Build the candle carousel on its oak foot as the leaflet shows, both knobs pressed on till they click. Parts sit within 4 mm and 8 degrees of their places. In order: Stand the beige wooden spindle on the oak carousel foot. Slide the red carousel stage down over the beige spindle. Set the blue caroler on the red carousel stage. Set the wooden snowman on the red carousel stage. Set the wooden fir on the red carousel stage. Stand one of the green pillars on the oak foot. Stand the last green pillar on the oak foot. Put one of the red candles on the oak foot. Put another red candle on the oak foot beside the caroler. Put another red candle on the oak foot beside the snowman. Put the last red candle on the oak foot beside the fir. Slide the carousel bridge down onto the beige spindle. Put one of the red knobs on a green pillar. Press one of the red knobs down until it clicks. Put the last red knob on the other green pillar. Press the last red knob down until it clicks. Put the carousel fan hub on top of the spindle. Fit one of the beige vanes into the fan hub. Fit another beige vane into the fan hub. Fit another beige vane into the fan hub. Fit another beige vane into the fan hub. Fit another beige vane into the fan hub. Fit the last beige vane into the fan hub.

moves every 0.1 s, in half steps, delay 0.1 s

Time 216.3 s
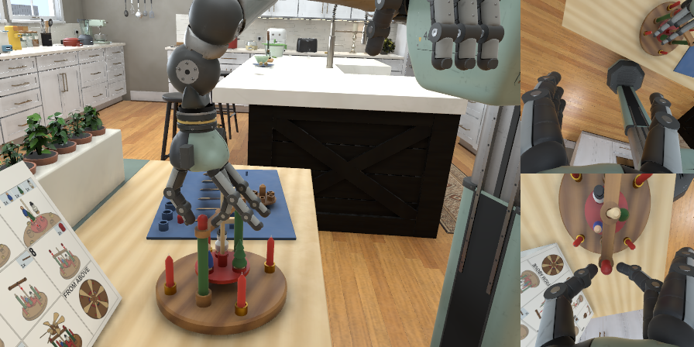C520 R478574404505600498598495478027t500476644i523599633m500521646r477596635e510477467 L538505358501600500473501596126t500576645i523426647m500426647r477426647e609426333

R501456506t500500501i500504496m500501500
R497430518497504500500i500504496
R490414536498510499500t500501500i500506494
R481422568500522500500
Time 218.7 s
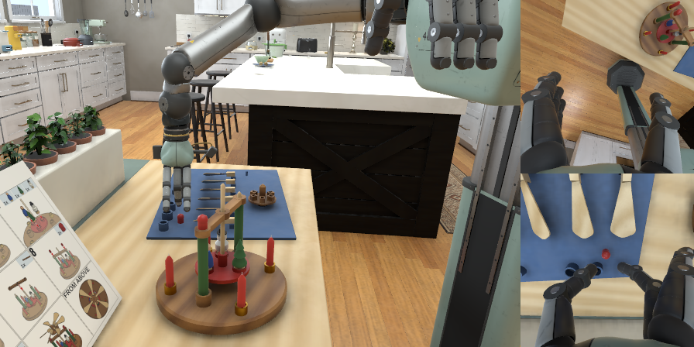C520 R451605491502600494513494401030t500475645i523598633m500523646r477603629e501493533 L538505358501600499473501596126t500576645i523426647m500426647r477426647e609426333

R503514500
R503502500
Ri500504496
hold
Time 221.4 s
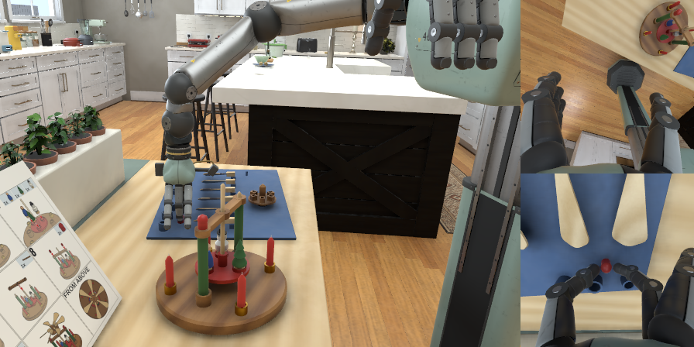C520 R452614490501600494512494401019t500480644i523601630m500517645r477601630e501499530 L538505358501600499473501596126t500576645i523426647m500426647r477426647e609426333

Ri500502498
hold
Rm500501500
R502500504i500503497
R502502504t500501500i500502498m500498500
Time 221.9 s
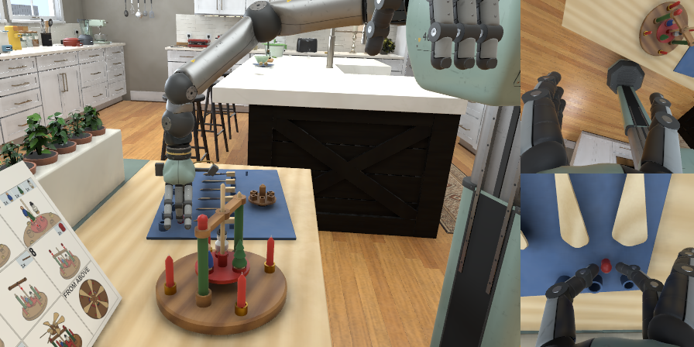C520 R452614490501600494513494401025t500478645i523600631m500520647r477602629e501499530 L538505358501600499473501596126t500576645i523426647m500426647r477426647e609426333

Rt500505500m500495500
R502500501m500495500
Rm500495500
Rt500505500m500495500
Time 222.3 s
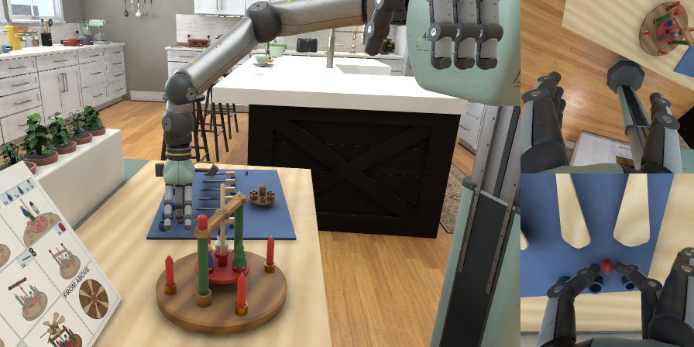C520 R452615491501600494513494401018t500481645i523600632m500517647r477602629e501499530 L538505358501600499473501596126t500576645i523426647m500426647r477426647e609426333

Rt500501500m500498499
Rt500511496i500501499m500482492r500498502
Rt500520490i500498502m500468482r500495504
Rt500524487i500495504m500465478r500494505
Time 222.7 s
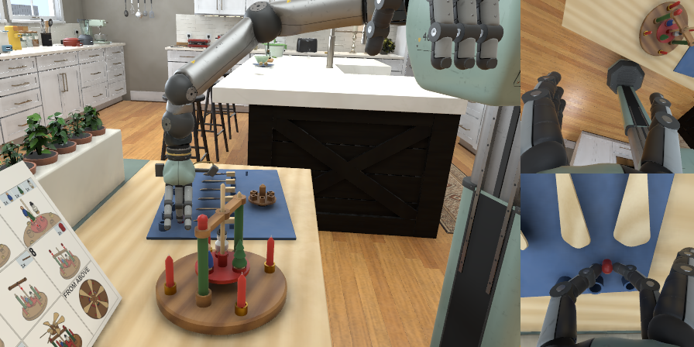C520 R452615491501600494513494401014t500483645i523600632m500514646r477602629e501499530 L538505358501600499473501596126t500576645i523426647m500426647r477426647e609426333

Rt500523488i500493505m500467481r500494505
Rt500523488i500493505r500494505
Rt500524488i500493505m500466480r500493505
Ri500493504r500493504
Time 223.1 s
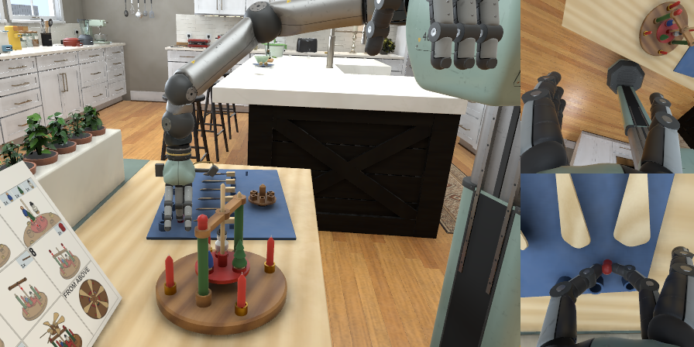C520 R452615491501600494513494401011t500484644i523593637m500513645r477595635e501499530 L538505358501600499473501596126t500576645i523426647m500426647r477426647e609426333

R503496500i500494504r500493504
R503480500r500493504
R502460501i500496502r500493504
R503432500i500498501r500493504
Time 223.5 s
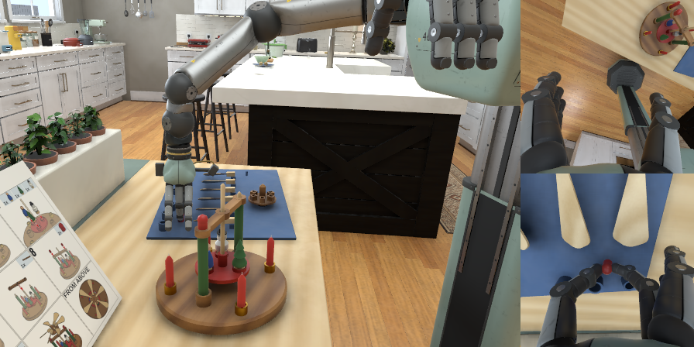C520 R452614490501600494513494401011t500484644i523586642m500513645r477587640e501498531 L538505358501600499473501596126t500576645i523426647m500426647r477426647e609426333

R506408495500498500500r500494503
R511394489500496500500i500498501r500495503
R516390482500492500500e502434514
R523394473501488498500
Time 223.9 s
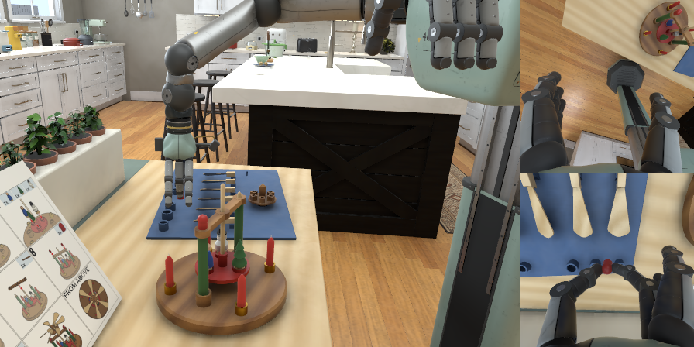C520 R453595489500600494514494401011t500484644i523583643m500513645r477580644e502488537 L538505358501600499473501596126t500576645i523426647m500426647r477426647e609426333

R530400460501484498500
R541412446503482500500
R550426435503482500500
R560444422501482498500
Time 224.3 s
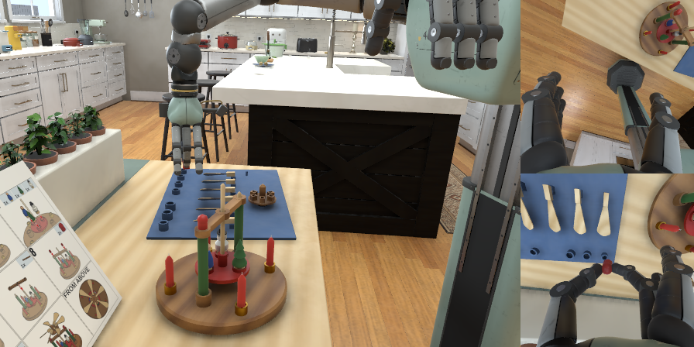C520 R459574481500600495525495403011t500484644i523582644m500513645r477578645e502475538 L538505358501600499473501596126t500576645i523426647m500426647r477426647e609426333

R564460416501480498500e490474450
R567466413501480498500e492464438
R567470413501482498500e494462432
R571476411500482500500e495472428
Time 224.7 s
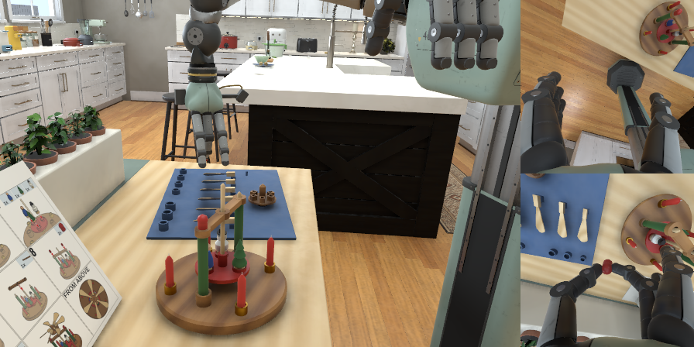C520 R472564463501600496539496408011t500484644i523582644m500513645r477578646e501468528 L538505358501600499473501596126t500576645i523426647m500426647r477426647e609426333

R568486414500482500500e495488428
R561502423500484500500e495502431
R553522434500486500500e495514434
R534536458
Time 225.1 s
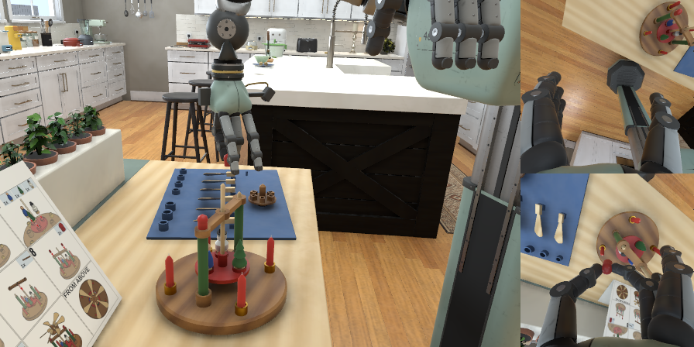C520 R487561444501600498551497414011t500484644i523582644m500513645r477578646e500465513 L539505358501600499473501596126t500576645i523426647m500426647r477426647e609426333

R516540482
R506526499
R503512502
hold
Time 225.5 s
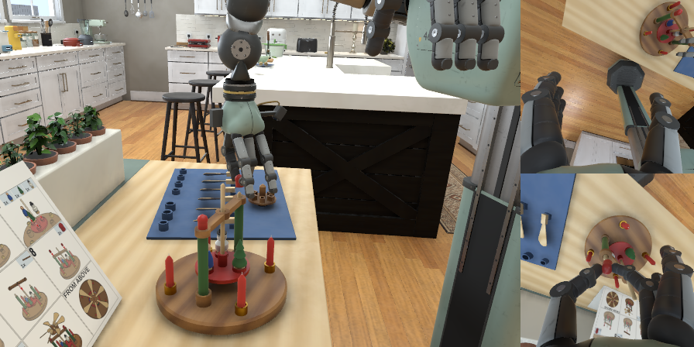C520 R491569438502600498553497415011t500484644i523582644m500513645r477578646e499469507 L538505358501600500473501596126t500576645i523426647m500426647r477426647e609426333

hold
hold
hold
R500498503
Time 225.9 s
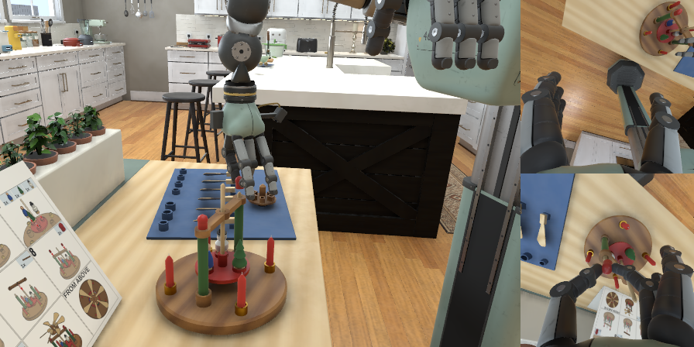C520 R491569438501600498553497415011t500484644i523582644m500513645r477578646e499469507 L539505358501600500473501596126t500576645i523426647m500426647r477426647e609426333

hold
R501498506
Rt500524487i500499500m500467481
hold
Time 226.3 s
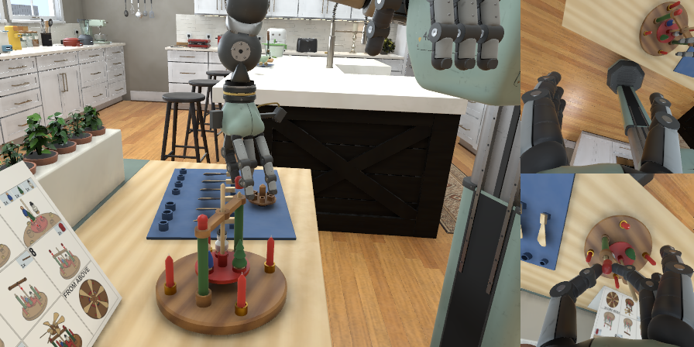C520 R491569438501600498553497415011t500484644i523582644m500513645r477578646e499469507 L538505358501600500473501596126t500576645i523426647m500426647r477426647e609426333

hold
R500502503507498498500i500497501m500466481
R499504504512498497500
R500504503510500497500
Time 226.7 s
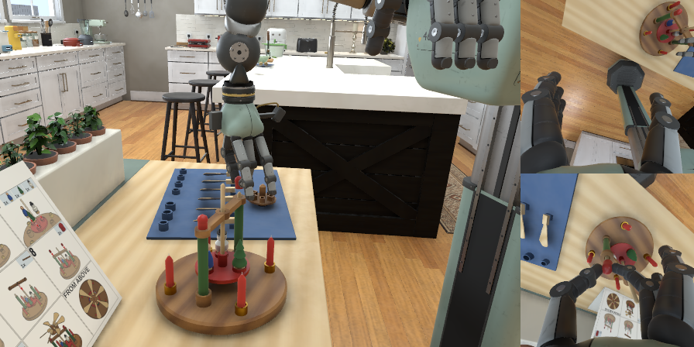C520 R491570438503600501554499416011t500485644i523579644m500513646r477578646e499469505 L539505358501600499473501596126t500576645i523426647m500426647r477426647e609426333

R502504504506500499500
R502502504503500500500
hold
hold
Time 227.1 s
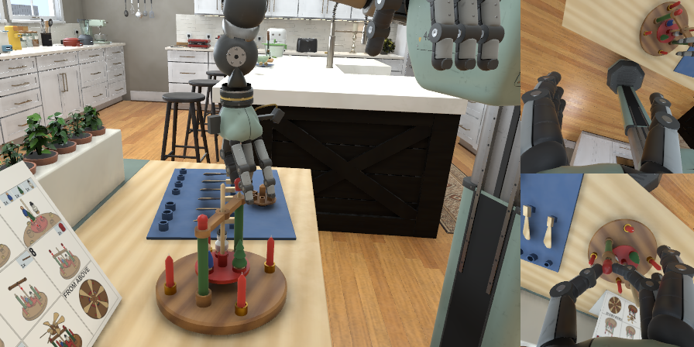C520 R491571439504600505554502416011t500485644i523578645m500513646r477578646e500470501 L538505358501600500473501596126t500576645i523426647m500426647r477426647e609426333

hold
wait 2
R502504501
R503508500
R504510501502500501500
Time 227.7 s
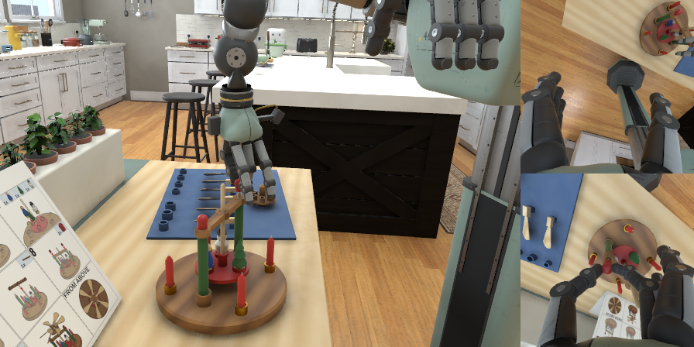C520 R491571438504600505554502416011t500485644i523578645m500513646r477578646e500470501 L539505358501600500473501596126t500576645i523426647m500426647r477426647e609426333

R503510502
hold
hold
R500498503
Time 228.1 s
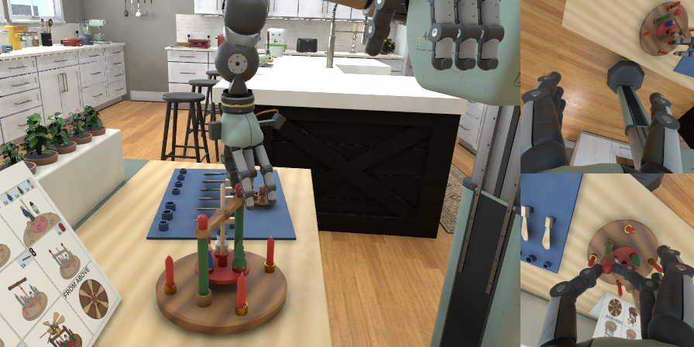C520 R491573438503600506554503416011t500485644i523578645m500513646r477578646e499471500 L538505358501600500473501596126t500576645i523426647m500426647r477426647e609426333

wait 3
R502502501499500502500
R502506501t500518491m500474487
Rt500506498m500490497
Rt500499500m500500501
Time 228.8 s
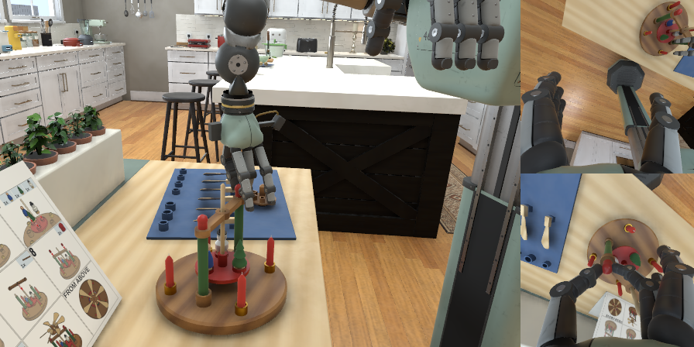C520 R491574438503600505554503416011t500485644i523578645m500513646r477578646e499472500 L539505358501600500473501596126t500576645i523426647m500426647r477426647e609426333

Rm500501500
Rt500499500
Rm500500499
Rt500497500m500502499
Rt500494500i500508496m500505499r500508496
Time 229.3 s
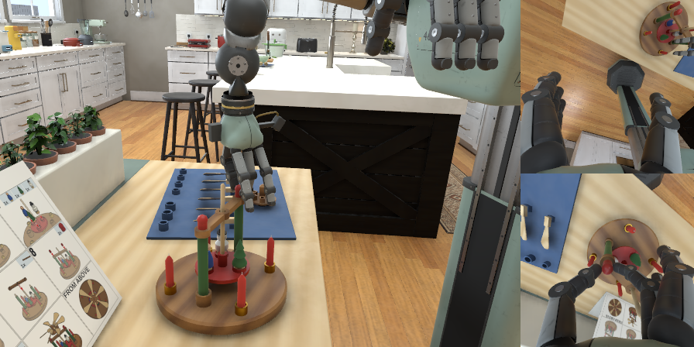C520 R491574438503600505554503416015t500483644i523578645m500516646r477578646e499472500 L538505358501600500473501596126t500576645i523426647m500426647r477426647e609426333

Rt500493500i500516491m500506500r500514492
Rt500496501i500517490m500504501r500517489
Ri500515490r500516489
Ri500510492r500512491
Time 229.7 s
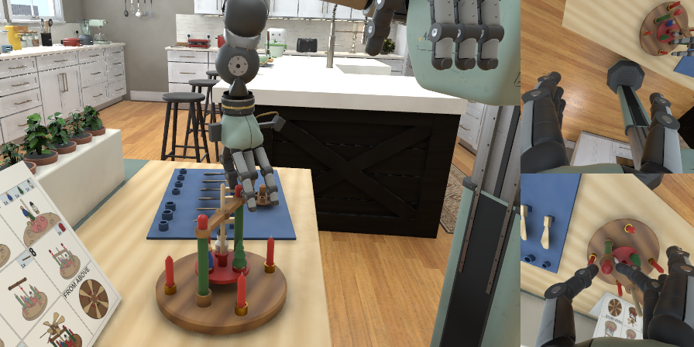C520 R491574438503600505554503416026t500477644i523591638m500521646r477589639e499472500 L539505358501600500473501596126t500576645i523426647m500426647r477426647e609426333

Ri500507494r500508494
hold
Ri500503498r500502498
hold
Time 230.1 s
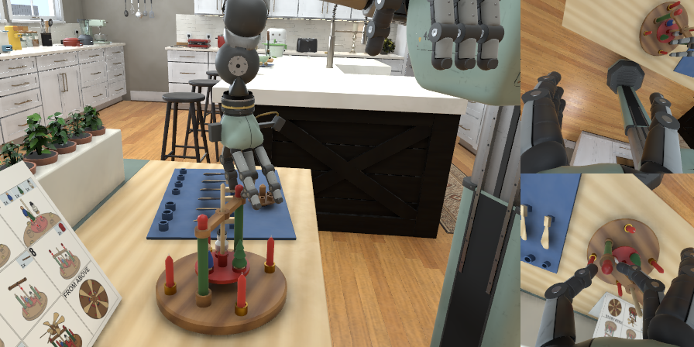C520 R491574438503600505554503416027t500477645i523601630m500521647r477602630e499472500 L538505358501600500473501596126t500576645i523426647m500426647r477426647e609426333

R503488502
R503478502r500503497
R503474502
R502476504
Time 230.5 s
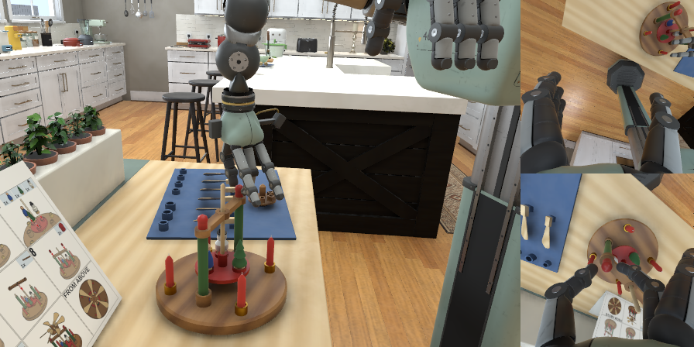C520 R491573438502600505554503416027t500477645i523603629m500521647r477599632e500470500 L538505358501600500473501596126t500576645i523426647m500426647r477426647e609426333

R500482503
R500490503
R502496501
hold
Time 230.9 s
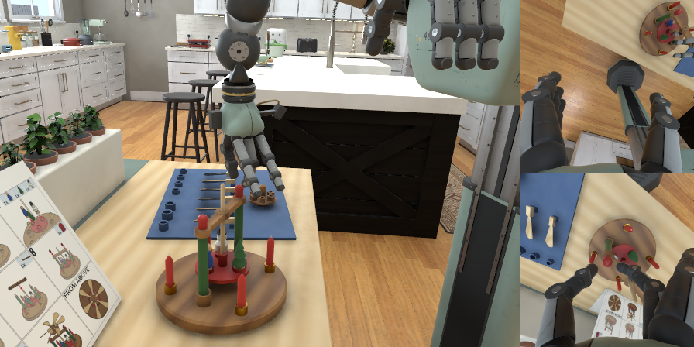C520 R491568438502600505554503416027t500477645i523603629m500521647r477600631e500468501 L539505358501600500473501596126t500576645i523426647m500426647r477426647e609426333

Rt500502500m500498500r500502498
Rt500505500m500495500
Rt500505500m500495500
Rt500505500m500495500
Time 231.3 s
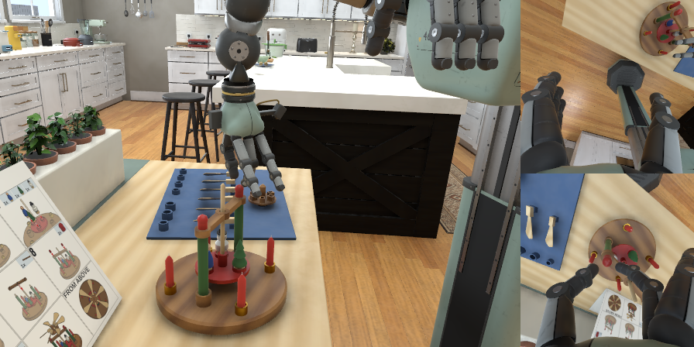C520 R491568438503600505554503416022t500479645i523603629m500519647r477600632e500468501 L538505358501600500473501596126t500576645i523426647m500426647r477426647e609426333

Rt500505500m500495500
Rt500505500m500495500
Rt500505500m500495500
Rt500505500m500494500
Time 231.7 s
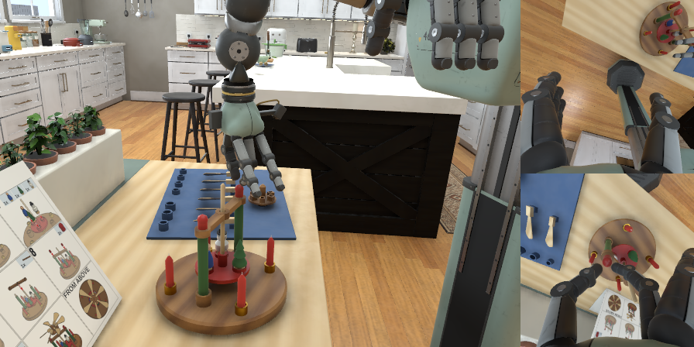C520 R491568438503600505554503416011t500484645i523603629m500513647r477600632e500468501 L538505358501600500473501596126t500576645i523426647m500426647r477426647e609426333

Rt500505500m500494500
Rt500505500m500494500
Rt500505500m500495500
R500504503m500499500
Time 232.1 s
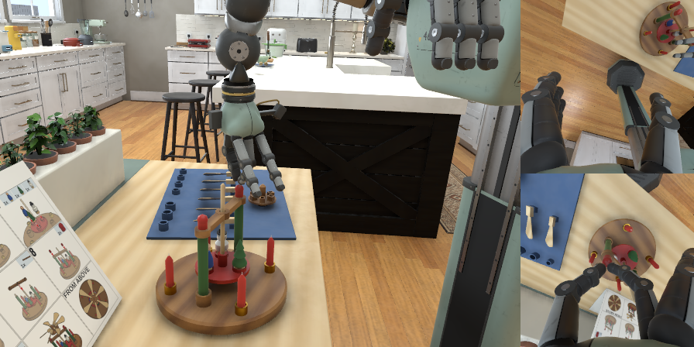C520 R491568438503600505554503416000t500490645i523603629m500507647r477600632e500468501 L538505358501600500473501596126t500576645i523426647m500426647r477426647e609426333

R502510504t500508496i500499501m500487494r500502498
R502514504t500518490i500496503m500472483r500499501
R502514501t500521488i500492506m500468479r500495504
R502516504r500494505
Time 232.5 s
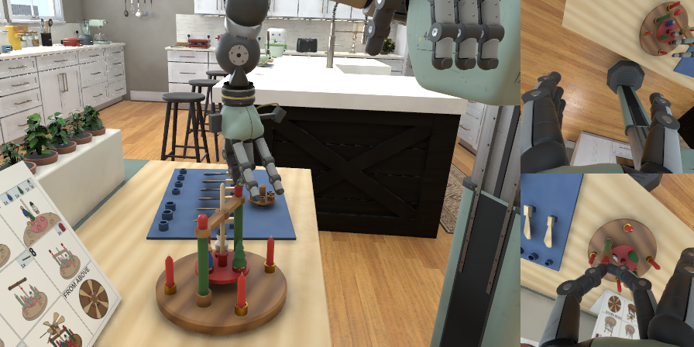C520 R491570438502600505554503416000t500492644i523600632m500505646r477598633e500469501 L539505358501600500473501596126t500576645i523426647m500426647r477426647e609426333

R504518505t500516492i500494505m500474485
Rt500512495i500493504m500480490r500498501
R501516506t500508497i500494504m500486494r500501499
R501510506t500504499i500498501m500492497r500503498
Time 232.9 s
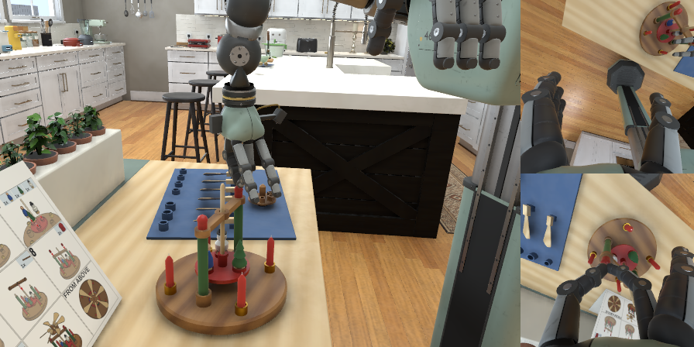C520 R491570438502600505554503416000t500493644i523593637m500504646r477593637e500470500 L539505358501600500473501596126t500576645i523426647m500426647r477426647e609426333

R502502507i500503498r500501499
R504496505t500505498i500505497r500501499
R503492502r500501499e502490501
R503492502t500500499i500504497m500497498r500504497
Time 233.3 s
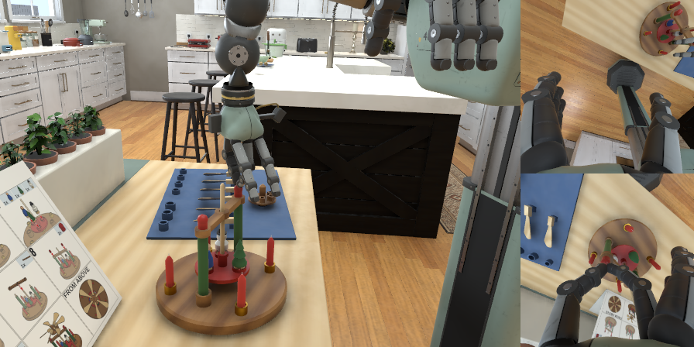C520 R491570438503600505554503416000t500492645i523593636m500505647r477595636e500470501 L538505358501600500473501596126t500576645i523426647m500426647r477426647e609426333

Rt500492500i500506495m500508500r500506495
Rt500486500i500508494m500515500r500506495
Rt500487500m500515500r500505496
hold
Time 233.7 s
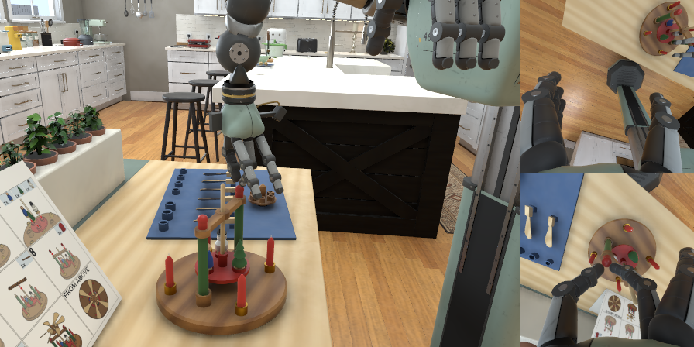C520 R491569438502600505554503416012t500484645i523601631m500514646r477601631e500468501 L539505358501600500473501596126t500576645i523426647m500426647r477426647e609426333

Rt500495500
hold
hold
hold
R502508504
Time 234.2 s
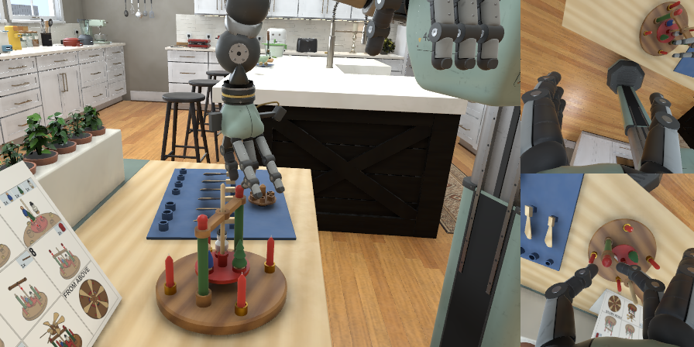C520 R491569438503600505554503416026t500477645i523603629m500521646r477603629e500468501 L539505358501600500473501596126t500576645i523426647m500426647r477426647e609426333

R504518505
R502520504
R500518503
R502512504
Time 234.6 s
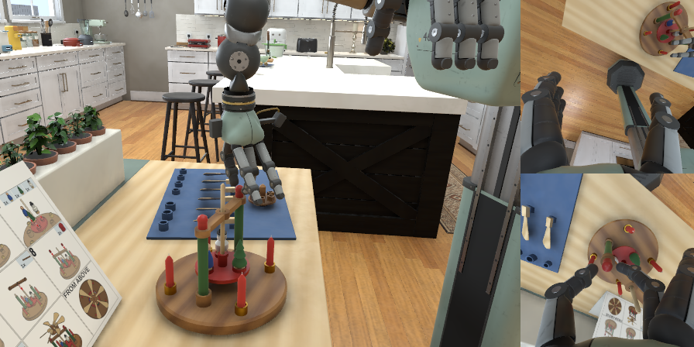C520 R491573438503600506554503416026t500477645i523603629m500521646r477603629e500470500 L538505358501600500473501596126t500576645i523426647m500426647r477426647e609426333

R503504502
hold
Rt500502500m500499500
Rt500505500m500495500
hold
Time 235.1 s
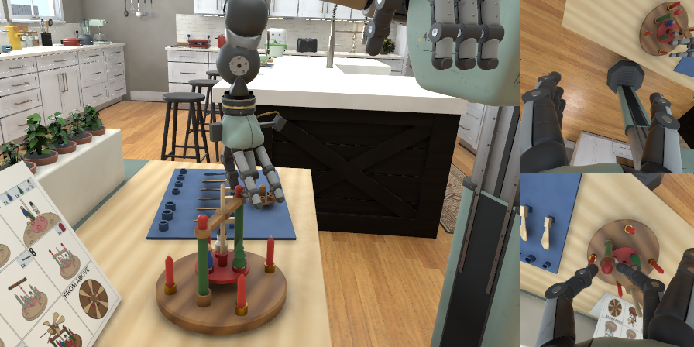C520 R491574438503600505554503416025t500478645i523603629m500521646r477603629e499471500 L539505358501600500473501596126t500576645i523426647m500426647r477426647e609426333

Rt500505500m500495500
Rt500505500m500495500
Rt500505500m500495500
Rt500505498i500499501m500492497
Rt500515493i500496503m500476488r500497503
Rt500524487i500494505m500464477r500494506
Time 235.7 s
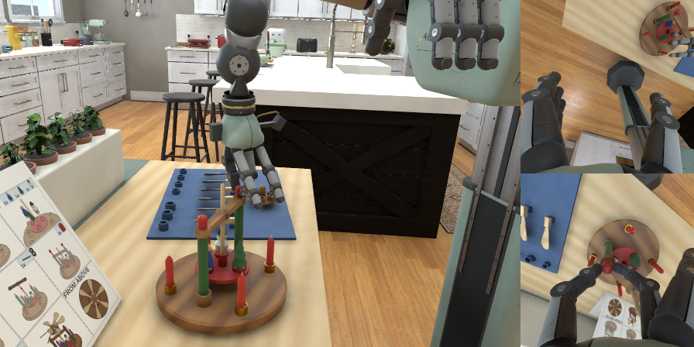C520 R491574438503600505554503416013t500484645i523602629m500515647r477603629e499471500 L539505358501600500473501596126t500576645i523426647m500426647r477426647e609426333

Rt500522488i500494505m500467480r500492506
Rt500523488i500494505m500466480r500492506
Rt500523488i500494505m500464479r500493505
Rt500524487i500493505m500463477r500497502
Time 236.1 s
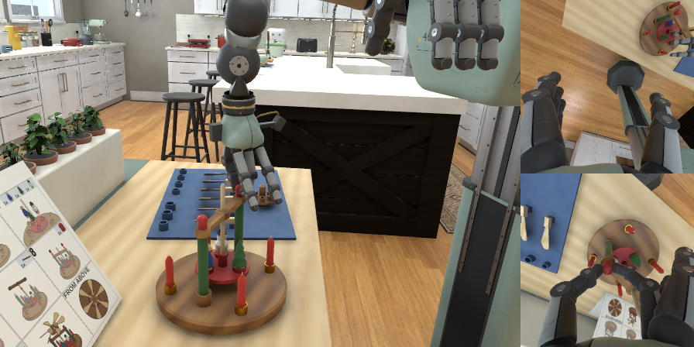C520 R491574438503600505554503416011t500485644i523596635m500514646r477593637e499471500 L538505358501600500473501596126t500576645i523426647m500426647r477426647e609426333

Ri500493504
R502496504
R500492503i500495503r500502499
R502492501i500493504
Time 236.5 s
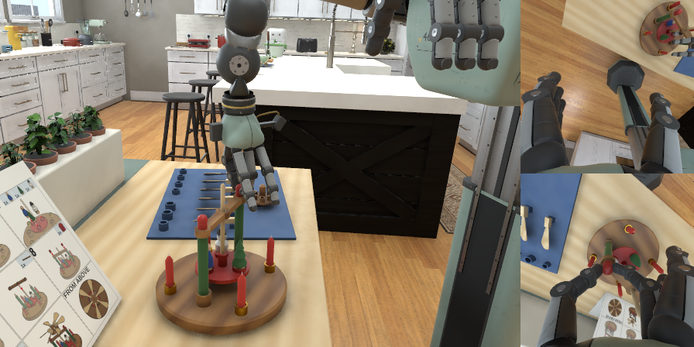C520 R491574438503600505554503416010t500485644i523587640m500514646r477587642e499471500 L538505358501600500473501596126t500576645i523426647m500426647r477426647e609426333

R503494502
hold
hold
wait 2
R500498503
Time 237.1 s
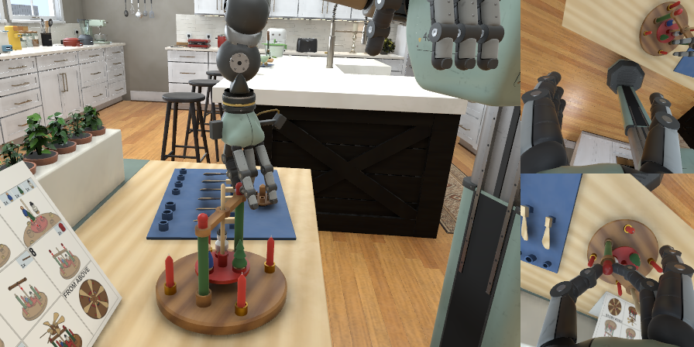C520 R491573438503600505554503416010t500485644i523581644m500514646r477589640e499471500 L538505358501600500473501596126t500576645i523426647m500426647r477426647e609426333

hold
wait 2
R503502502
R502506504
R502506504
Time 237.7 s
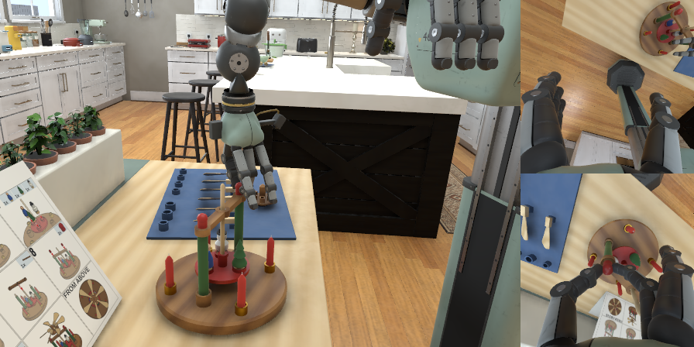C520 R491573438503600505554503416010t500485644i523581644m500514646r477589640e499471500 L538505358501600500473501596126t500576645i523426647m500426647r477426647e609426333

R500502503t500519491i500499500m500470484
Rt500507498m500489496
Rt500499500i500501500m500500501
Ri500501500m500501500
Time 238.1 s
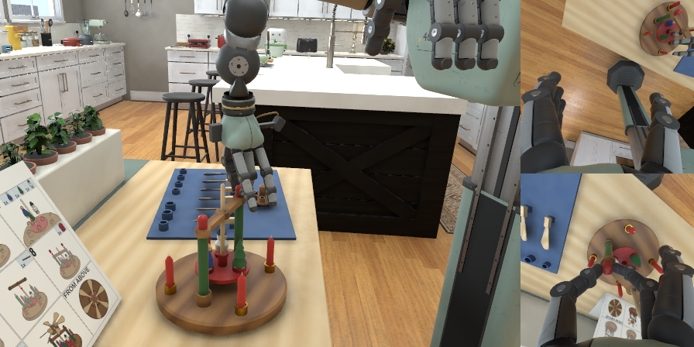C520 R491574438503600505554503416011t500485644i523580644m500514646r477589640e499472500 L538505358501600500473501596126t500576645i523426647m500426647r477426647e609426333

Rt500499499
Rm500500499
Rt500498499m500502499
Rt500496500m500504499
Rt500496500
Ri500506497m500503500r500504497
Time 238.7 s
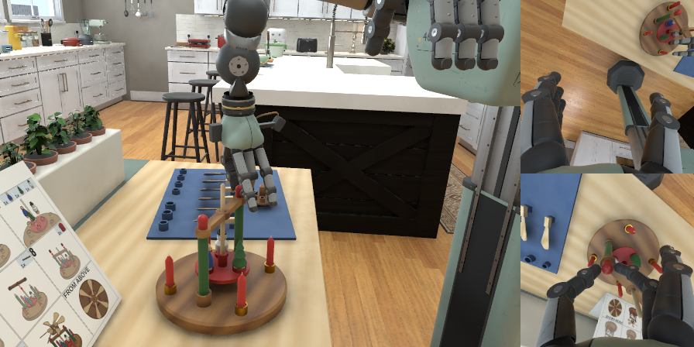C520 R491574438503600505554503416020t500481644i523581644m500518645r477589640e499472500 L538505358501600500473501596126t500576645i523426647m500426647r477426647e609426333

Rt500498501i500512493m500502501r500506495
Rt500498501i500512493r500507495
Ri500508494r500509493
Ri500505496r500509493
